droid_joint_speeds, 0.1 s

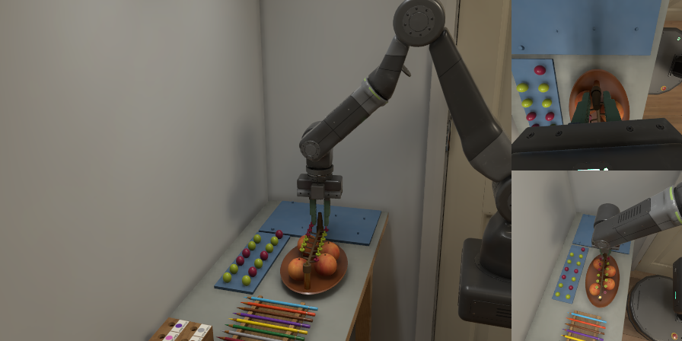R joints -3 39 94 0 46 87, 523 -39 93, 0 0 -100, -99 -11 0, 22. Torso joints 457. Camera 183 1209 703, 36 -87 -34, -93 -37 -5

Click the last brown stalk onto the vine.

[0.00, -0.21, -0.07, 0.00, 0.28, 0.00, 0.80, 0.000]
